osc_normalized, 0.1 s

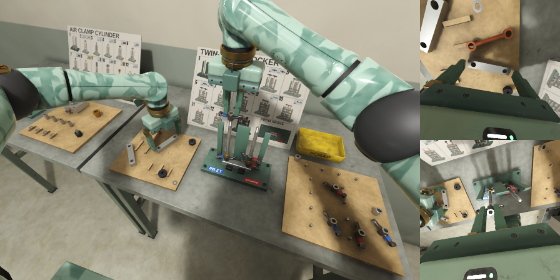R 523 72 239, 0 -1 -100, -8 -100 1, 17. L 543 300 44, -1 0 -100, 89 -45 -1, 104. Base. Camera 145 23 521, 66 19 -72, 27 -96 0

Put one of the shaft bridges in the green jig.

[0.001, 0.001, -0.045, 0.000, 0.000, 0.000, 0.76, -0.005, -0.004, -0.008, 0.000, 0.000, 0.000, -0.89, 0.000, 0.000, 0.000]
